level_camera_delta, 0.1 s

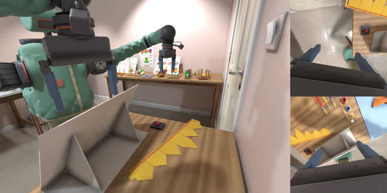R -128 94 273, 0 100 0, -72 0 -69, 110. L 135 135 834, 0 100 0, -72 0 -69, 110. Base. Camera 423, -2 35 94, 100 6 0

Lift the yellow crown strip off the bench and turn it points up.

R499500500500500500500 L499500500500500500500 B526490503
